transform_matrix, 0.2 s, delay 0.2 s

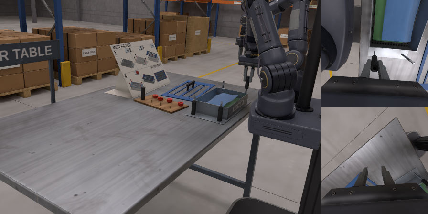R 389 -414 192, 0 0 -100, -82 57 0, 38. L 270 -159 127, 0 0 -100, 100 0 0, 19. Base. Camera -144 1409 491, 49 -81 -33, -85 -53 5
right matrix: -0.574 -0.819 0.004 0.389 -0.819 0.574 0.002 -0.414 -0.004 -0.002 -1.000 0.192; gripper: 0.038
left matrix: -0.001 1.000 0.002 0.270 1.000 0.001 -0.002 -0.159 -0.002 0.002 -1.000 0.127; gripper: 0.019
base: 0.000 0.000 0.000

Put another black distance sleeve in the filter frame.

left matrix: 0.000 1.000 0.002 0.270 1.000 0.000 -0.002 -0.159 -0.002 0.002 -1.000 0.117; gripper: 0.009
